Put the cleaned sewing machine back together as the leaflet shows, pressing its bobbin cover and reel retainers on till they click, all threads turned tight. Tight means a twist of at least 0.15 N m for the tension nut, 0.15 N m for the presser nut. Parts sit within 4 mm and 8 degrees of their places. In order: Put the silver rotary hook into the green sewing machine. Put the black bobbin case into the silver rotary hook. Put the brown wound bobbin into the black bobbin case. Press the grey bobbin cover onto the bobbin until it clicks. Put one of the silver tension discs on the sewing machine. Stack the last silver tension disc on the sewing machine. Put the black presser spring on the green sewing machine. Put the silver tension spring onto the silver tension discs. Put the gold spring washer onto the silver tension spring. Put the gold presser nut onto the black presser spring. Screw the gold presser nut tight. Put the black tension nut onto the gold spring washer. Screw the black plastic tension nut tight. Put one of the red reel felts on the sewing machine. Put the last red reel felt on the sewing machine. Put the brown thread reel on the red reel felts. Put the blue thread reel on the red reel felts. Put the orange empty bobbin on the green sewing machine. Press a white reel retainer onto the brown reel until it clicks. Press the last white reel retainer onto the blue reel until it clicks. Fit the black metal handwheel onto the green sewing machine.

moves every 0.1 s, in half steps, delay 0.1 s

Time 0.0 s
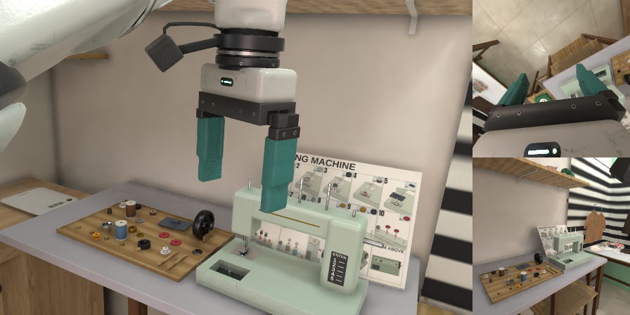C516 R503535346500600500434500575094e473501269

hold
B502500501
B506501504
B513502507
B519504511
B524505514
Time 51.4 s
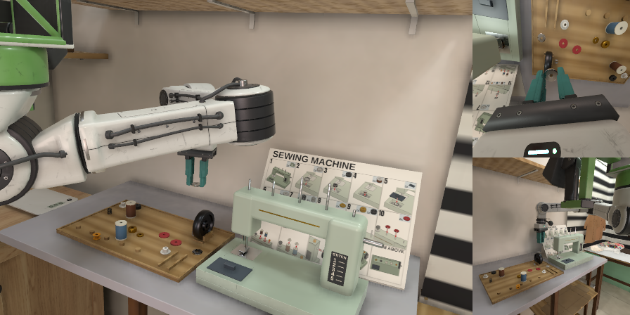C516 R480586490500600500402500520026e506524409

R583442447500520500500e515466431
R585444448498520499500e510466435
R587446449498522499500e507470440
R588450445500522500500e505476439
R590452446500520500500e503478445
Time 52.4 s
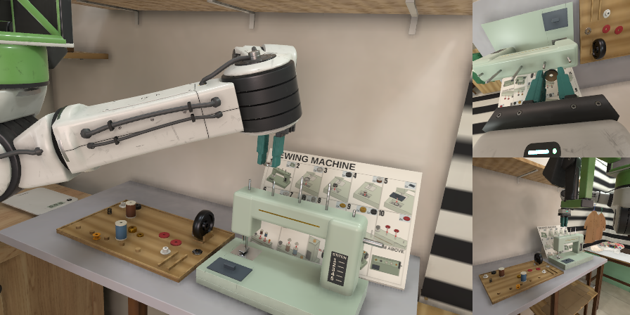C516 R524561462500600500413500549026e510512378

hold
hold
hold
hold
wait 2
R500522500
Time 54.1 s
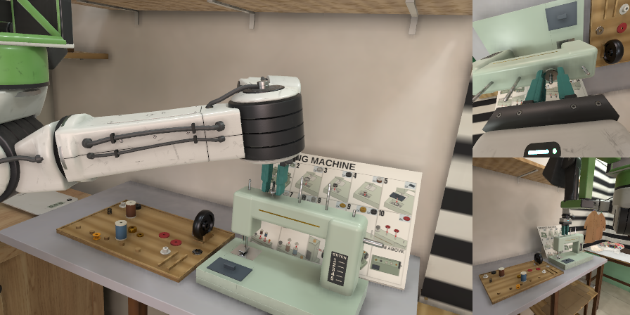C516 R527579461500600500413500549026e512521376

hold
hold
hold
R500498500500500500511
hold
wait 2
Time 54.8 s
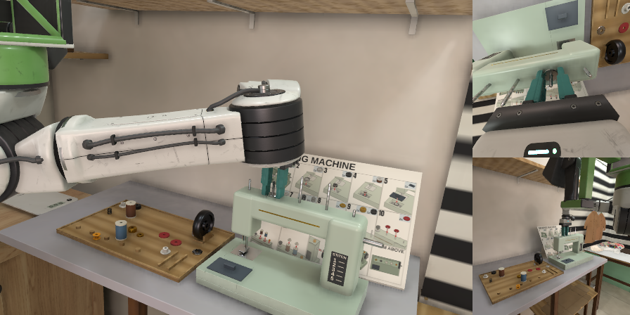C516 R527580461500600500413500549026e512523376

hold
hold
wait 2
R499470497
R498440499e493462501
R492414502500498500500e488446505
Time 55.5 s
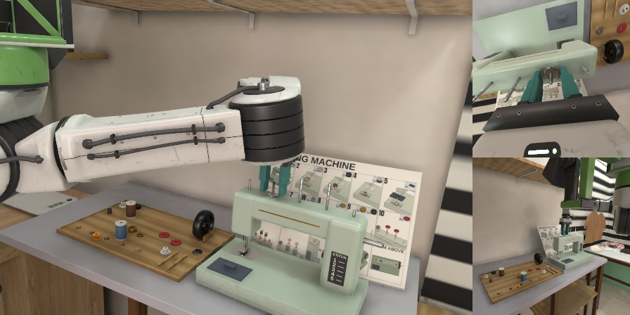C516 R527576461500600500413500549037e512522376

R480410507500494500500
R451436519500482500500
R425472526500470500500
R413498531499464502500e497494526
R417506528500464500500
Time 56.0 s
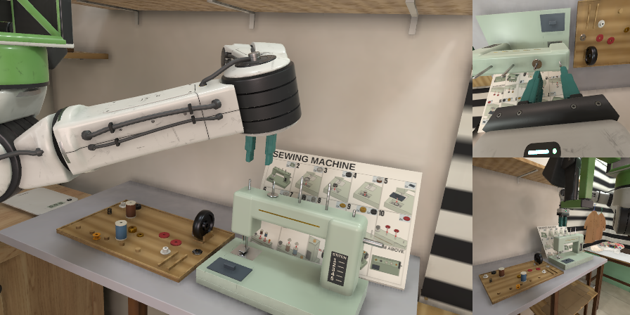C516 R515561465500600501406500535037e510512379

R419512529500464500500
R421522528500462500500
R432540525499462502500
R445558518499464502500e504530527
R459572512500464500500e505536521
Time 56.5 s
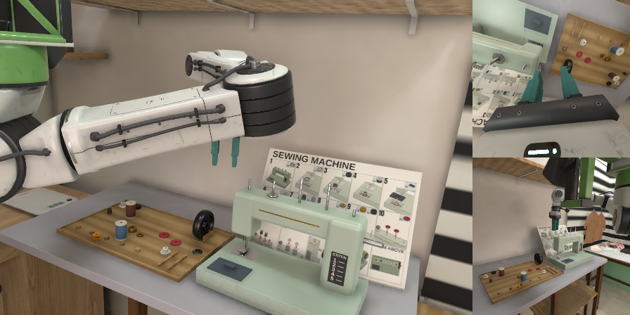C516 R495568472500600500400500502037e510515387

R470580509500464500500e507548517
R480584507500464500500e508554511
R480584507500462500500e506552510
R481584506500462500500e503548511
R481584506500464500500
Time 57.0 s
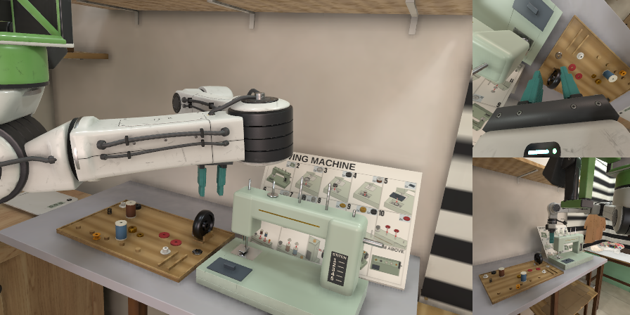C516 R488589475500600499405500468037e511527392

R484584505500464500500
R483584507502464501500
R481590506502468501500
R481592506500472500500e495550513
R484578505501484498500e493538517
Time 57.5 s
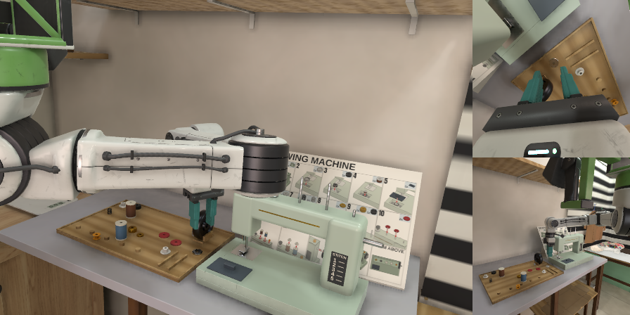C516 R483613476499600500420499440037e511542395

R488558505501494498500
R492530502
hold
R501498498
hold
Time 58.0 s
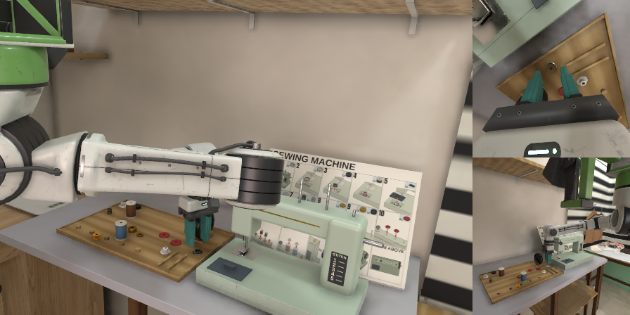C516 R481623477500600500423500436037e510548398

R500500500
hold
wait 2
R500518500
R500536500
R500538500
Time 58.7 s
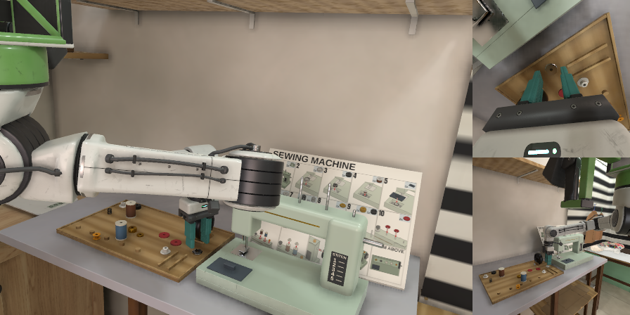C516 R481626477500600500423500436037e510549398

R500528500
R500514500
hold
hold
R500500500500500500480
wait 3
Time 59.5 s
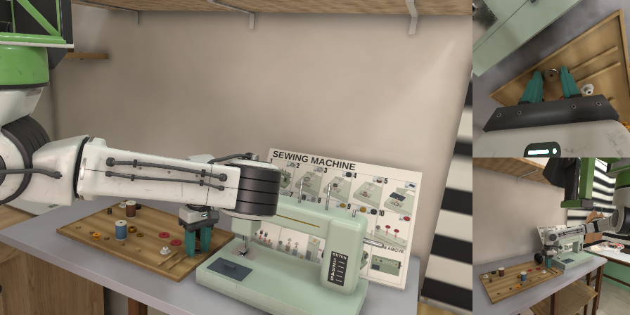C516 R482631477500600500423500436037e509553398

hold
hold
hold
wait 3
R501468498
R501436498500502500500e507458495
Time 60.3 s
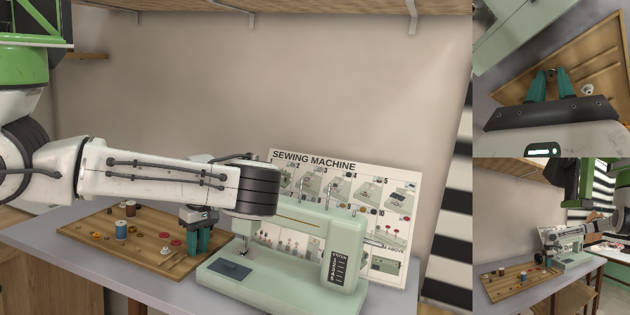C516 R481631477500600500423500436026e509553398

R509410496500510500500e509442491
R517404493500520500500e509440482
R520406493500528500500
R520414493499534502500
R523422492499538502500
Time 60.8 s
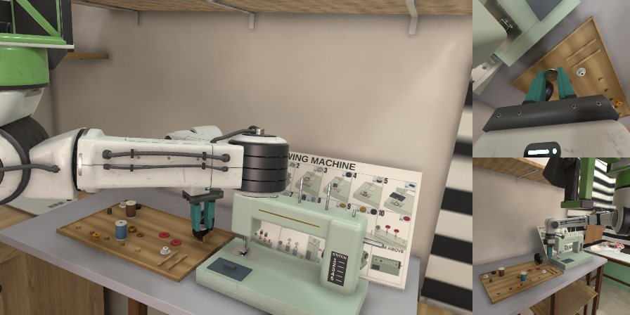C516 R484609476501600500415501447026e511540395

R524422493500540500500
R523422492500538500500e499450488
R523422492500538500500e499448486
R525422491500538500500e498450483
R525422491500538500500
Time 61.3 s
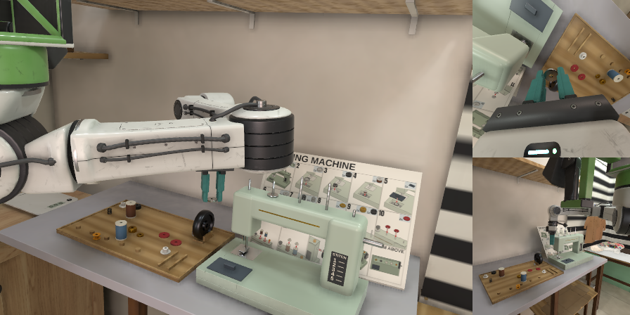C516 R490589474500600500402500479026e512528390

R528424490500538500500
R532428488500538500500
R545440483499538502500
R559452479499538502500e495466475
R568464475500538500500
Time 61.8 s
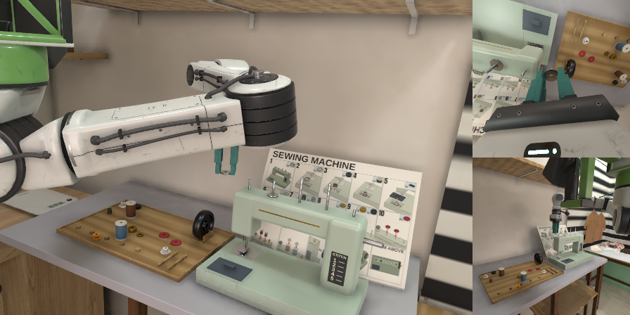C516 R499570471500600500401500515026e511518385

R572472473499538497500
R579478472498536499500
R583478472500532500500
R574482472500520500500e499492481
R557486478e498492487
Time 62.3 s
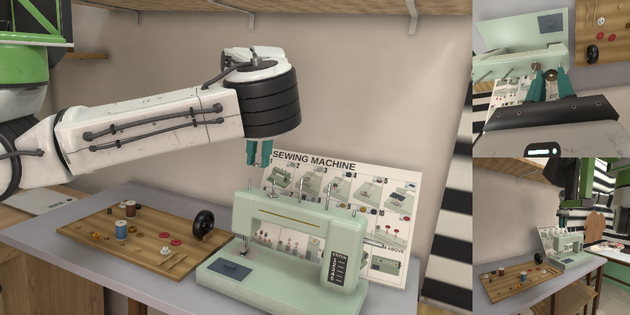C516 R519562464500600500411500546026e510514379

R531492489
R511498497
hold
hold
hold
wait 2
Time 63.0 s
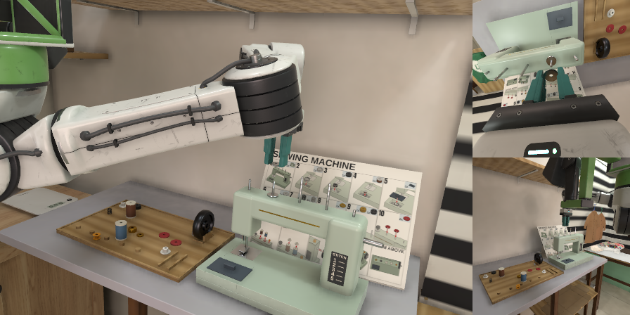C516 R527561461500600500413500549026e510513377

R500526500
R500552500
R500558500
R500544500
R500538500e503516495
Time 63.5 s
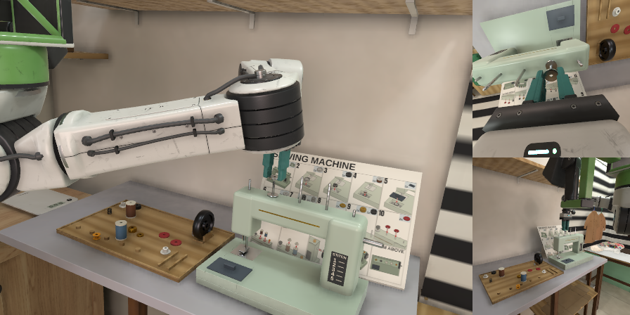C516 R527570461500600500413500549026e511518377

R500534500
R498532499
R500530500
R500518500
R500506500
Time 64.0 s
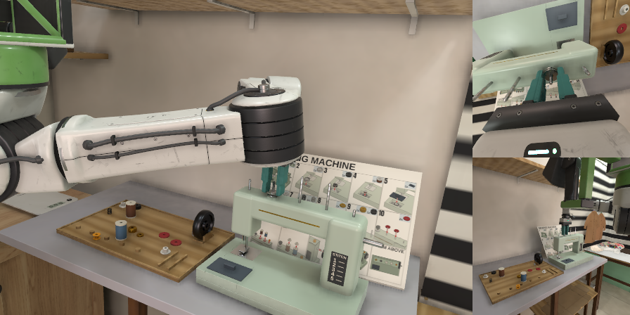C516 R527579461500600500413500549026e512522376

hold
hold
R500500500500502500511
hold
hold
hold
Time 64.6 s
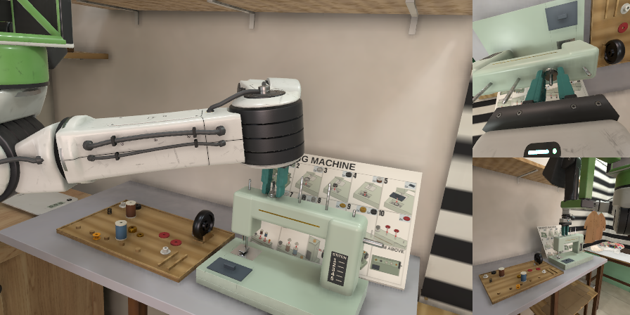C516 R527579461500600500413500550026e512523376

hold
hold
hold
hold
R499466497
R495436502500500500487e493464501
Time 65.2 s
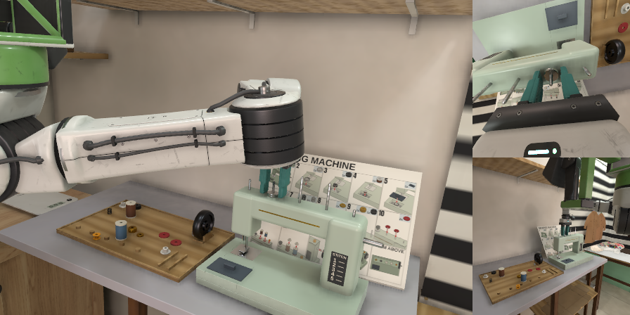C516 R527579461500600500413500550037e512523376

R469430515e491456513
R439450533e491464529
R415482548e493480539
R405510554e495496547
R403528554e495506552
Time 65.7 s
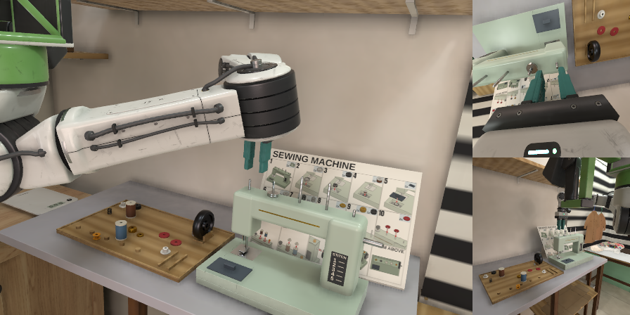C516 R513567468500600500413500550025e510515381

R403532554e494510558
R404536553e492512562
R406540552e489514562
R406544552e485518569
R406546552e482520572
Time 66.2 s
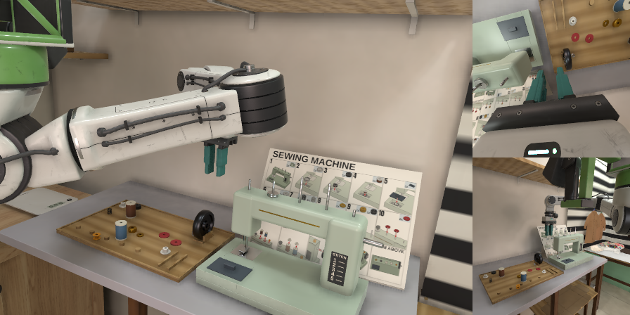C516 R488577483500600500413500550024e508517397

R406546552
R406546552
R406544552
R406546552e463524578
R406546552e457520577
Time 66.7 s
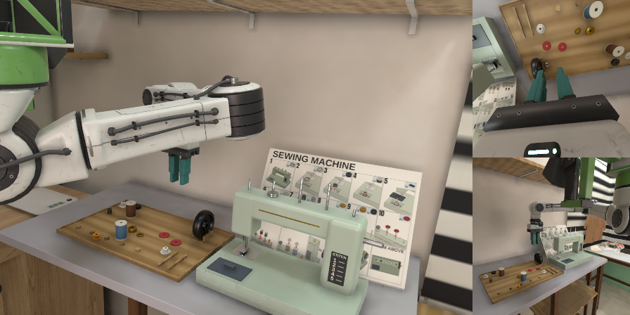C516 R463589497500600499413500550024e502524417

R406546552
R409544551
R406544552
R406544552e434526571
R406546552
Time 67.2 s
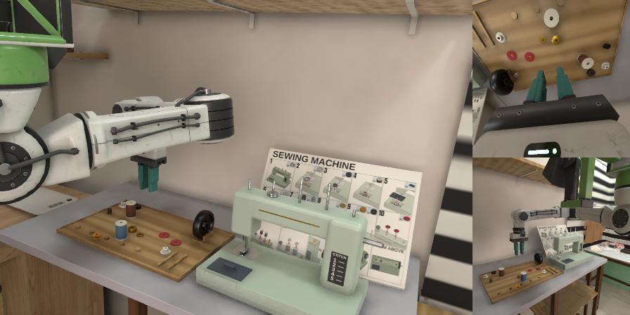C516 R438602510500600499413500550024e488531438

R407544550
R407546550
R409546551e412528557
R412548550
R426542540
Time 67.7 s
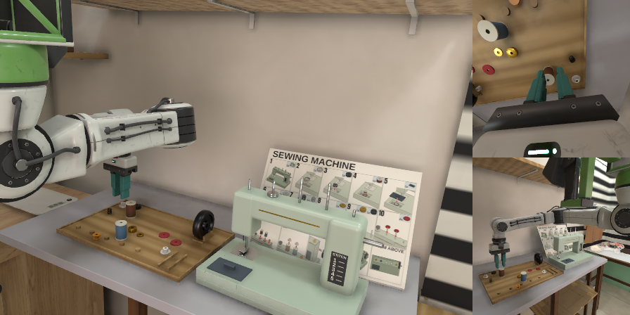C516 R414614524500600499413500550024e467540455

R448534529
R475516516
R491506504
hold
hold
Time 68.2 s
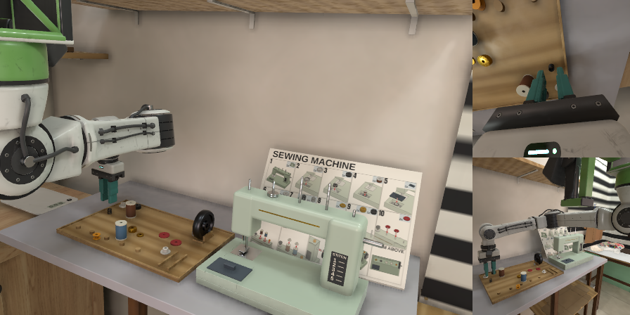C516 R405620529500600500413500550024e454545461

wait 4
R502498501
hold
hold
hold
R500524500
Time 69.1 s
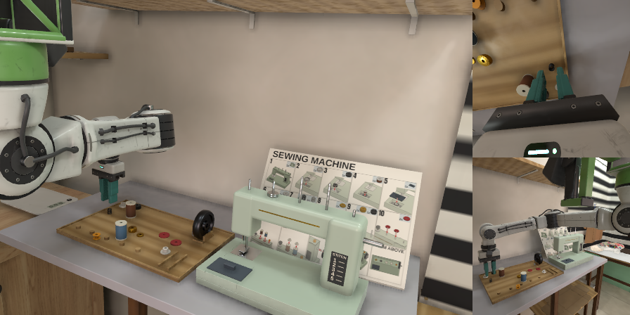C516 R405620529500600500413500550024e455545461

R500548500
R500554500
R500538500
R500520500
hold
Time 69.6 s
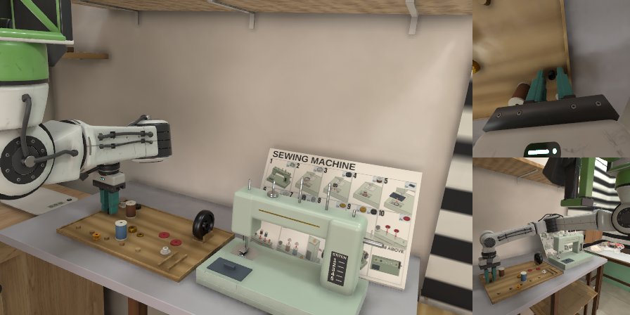C516 R405630530500600500413500550024e453551461

hold
R500498500501500498482
hold
R500500500500500500500
hold
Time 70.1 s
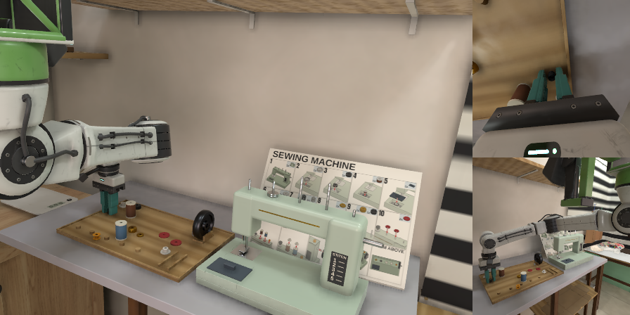C516 R405630530501600500413500550016e453552461

hold
hold
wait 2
R501470498
R507438495
R532422483
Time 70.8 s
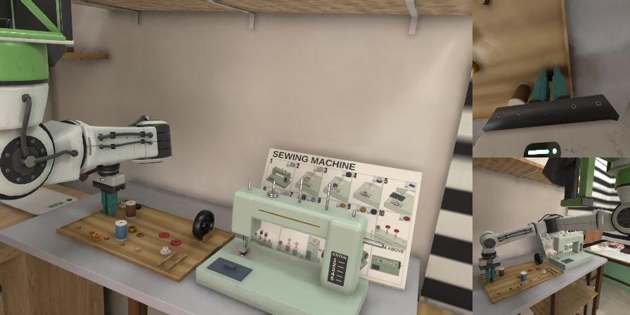C516 R405628529500600500413500550012e453551461

R559430466
R578440456
R586448451e587464452
R589454448e583464447
R592454447
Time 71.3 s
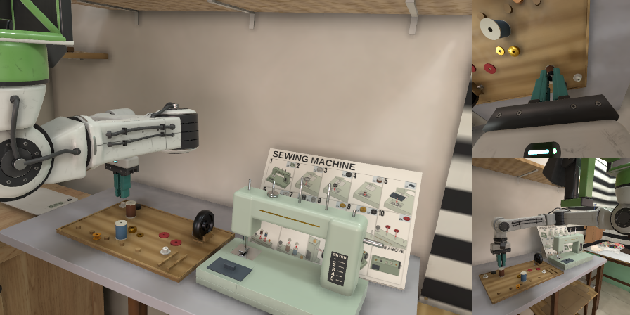C516 R420611521500600501413500550012e472541452

R591452449e572464439
R591458449
R588456450
R589454448
R591454449e552470428
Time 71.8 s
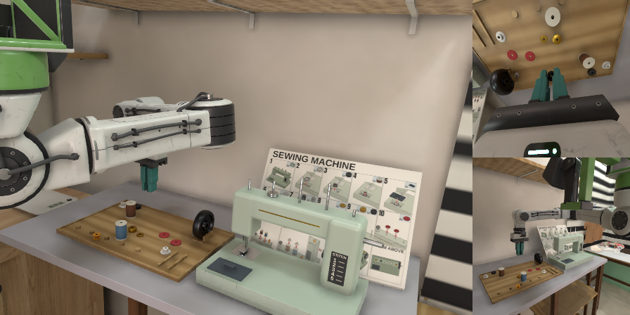C516 R444599507500600500413500550012e491533435

R591456449e546466427
R588456450e542472427
R588456450e537478427
R588454450e532478428
R589456448e527478428
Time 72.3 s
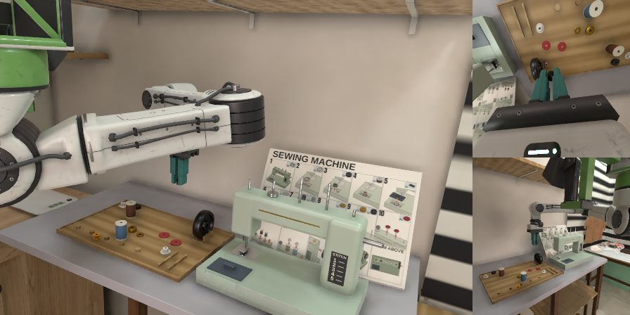C516 R468587494500600500413500550012e503526415

R591456449e523476428
R588456450e519480431
R588456450e514480435
R588456450e511480438
R591458449e508482443
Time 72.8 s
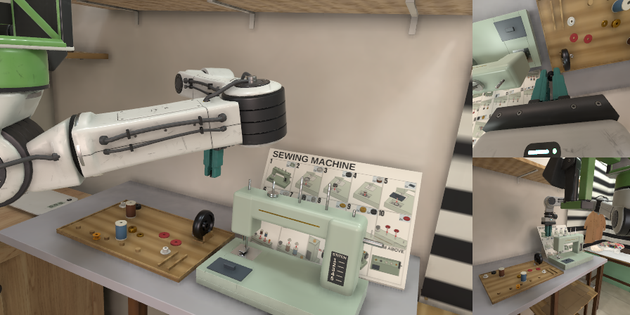C516 R491576481500600500413500550012e509521396

R587460452e506486446
R572468459e504490459
R553478469e502494471
R527488483
hold
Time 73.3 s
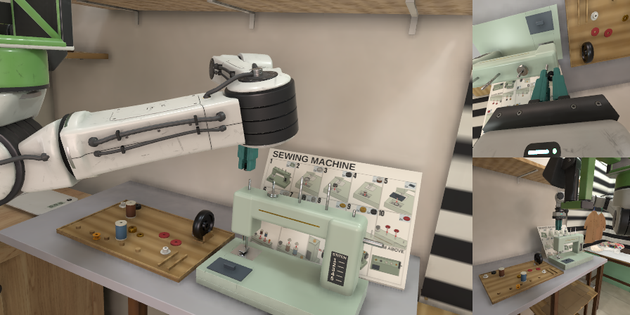C516 R512567469500600500413500549012e511517383

hold
hold
R500500500
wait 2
R499518502
R501534503
R502538501
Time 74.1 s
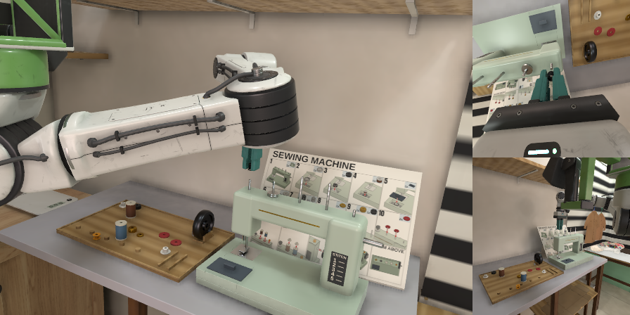C516 R513567469500600500413500550012e511518383

R500530500
R500528500
R500526500
R500524500
R500522500e501506498
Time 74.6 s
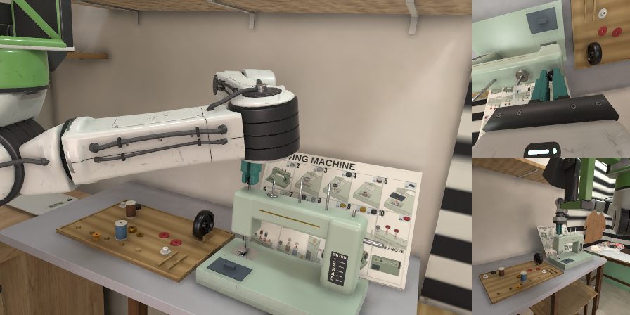C516 R513576469500600500413500550012e512523383

R500516500
hold
hold
R498500499500500500511
hold
hold
